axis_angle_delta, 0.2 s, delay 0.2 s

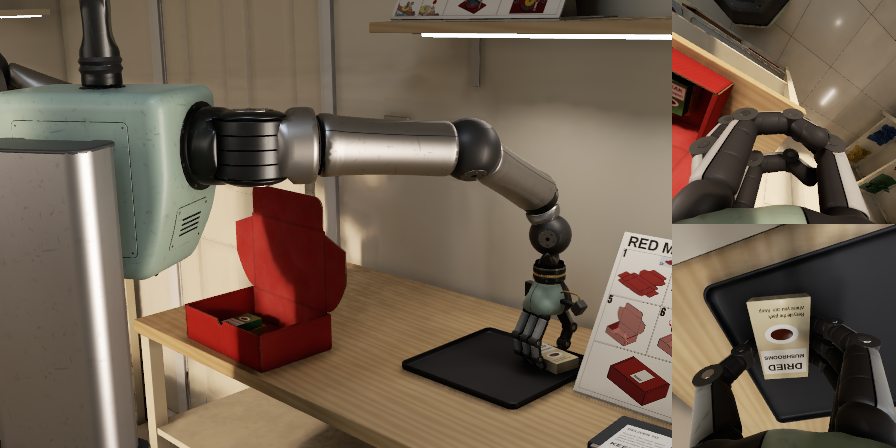R 518 -621 24, -1 0 -100, -78 63 1, 52, tips 0 -36 145, 23 34 146, 0 34 146, -23 34 146. L 465 234 152, 0 1 -100, 1 100 1, 27, tips 0 -1 135, 23 20 91, 0 -46 146, -23 24 93. Base. Camera -1131 -804 685, 91 33 -24, 34 -94 -3

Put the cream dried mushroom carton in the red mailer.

right position: -1.8 4.5 5.3; rotation: -0.02 -0.07 -1.00 9.2; gripper: 3.7; thumb: 0.0 0.9 -0.2; index: 0.0 -0.6 -0.1; middle: 0.0 -0.5 -0.1; ring: 0.0 -0.5 -0.1
left position: 0.0 0.0 0.0; gripper: 2.7; thumb: 0.0 0.0 0.0; index: 0.0 0.0 0.0; middle: 0.0 0.0 0.1; ring: 0.0 0.0 0.0
base: 0.0 0.0 0.0
